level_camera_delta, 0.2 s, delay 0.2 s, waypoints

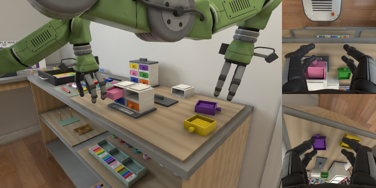R 261 164 518, -18 98 10, -48 0 -88, 72, tips 18 -44 147, 18 43 147, -18 43 147, -18 -43 147. L -186 199 603, 6 100 6, -68 0 73, 75, tips 18 46 146, 18 -45 147, -18 -45 147, -18 45 147. Base. Camera 275, -1 32 95, 100 2 0

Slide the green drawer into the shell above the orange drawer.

R500500500500502499501t500500500i500500500m500500500r500500500 L520490520500500500499t500500500i500501500m500501500r500501500 B500500500
